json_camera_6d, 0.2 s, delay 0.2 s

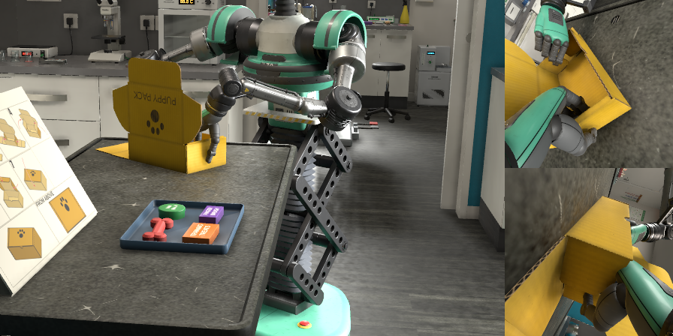R -307 -73 2044, -54 57 -62, 81 15 -57, 0, tips 17 36 108, 19 50 108, 6 45 63, -10 43 56, -22 42 51. L -123 -24 1946, 2 100 9, 78 4 -62, 11, tips 14 -34 121, 20 -56 121, 4 -64 123, -13 -67 122, -28 -69 109. Base. Camera 484, 2 -97 -25
{"right": {"position": [-0.307, -0.073, 2.044], "rotation": [0.228, 0.811, 0.539, 0.807, 0.152, -0.570], "gripper": 0.000, "thumb": [0.017, 0.036, 0.108], "index": [0.019, 0.050, 0.108], "middle": [0.006, 0.045, 0.063], "ring": [-0.010, 0.043, 0.056], "little": [-0.022, 0.042, 0.051]}, "left": {"position": [-0.123, -0.024, 1.946], "rotation": [0.623, -0.082, 0.778, 0.782, 0.037, -0.623], "gripper": 0.011, "thumb": [0.014, -0.034, 0.121], "index": [0.020, -0.056, 0.121], "middle": [0.004, -0.064, 0.123], "ring": [-0.013, -0.067, 0.122], "little": [-0.028, -0.069, 0.109]}, "base": [0.000, 0.000, 0.000]}

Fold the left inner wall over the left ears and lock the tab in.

{"right": {"position": [-0.309, -0.066, 2.044], "rotation": [0.204, 0.831, 0.517, 0.810, 0.153, -0.566], "gripper": 0.000, "thumb": [0.020, 0.058, 0.092], "index": [0.024, 0.032, 0.093], "middle": [0.006, 0.045, 0.063], "ring": [-0.010, 0.042, 0.056], "little": [-0.021, 0.041, 0.052]}, "left": {"position": [-0.125, -0.022, 1.949], "rotation": [0.621, -0.091, 0.779, 0.784, 0.074, -0.616], "gripper": 0.000, "thumb": [0.019, -0.062, 0.110], "index": [0.020, -0.044, 0.118], "middle": [0.004, -0.057, 0.122], "ring": [-0.013, -0.060, 0.122], "little": [-0.028, -0.062, 0.109]}, "base": [0.000, 0.000, 0.000]}
